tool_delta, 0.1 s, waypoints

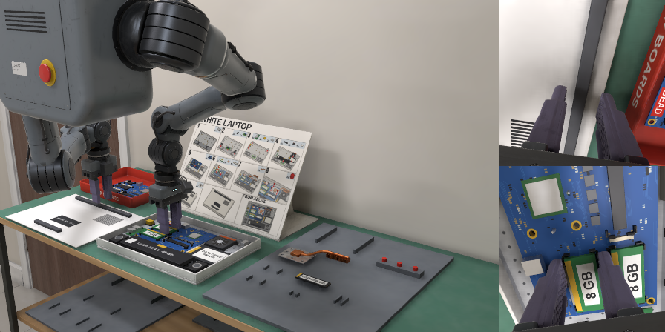R -223 636 1514, 0 100 0, -61 0 -79, 34. L -454 628 1730, -1 100 0, 64 0 77, 32. Base. Camera 671, -1 30 95, 100 2 0

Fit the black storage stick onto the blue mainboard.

R505500487 L500500500500499501500 B500501500
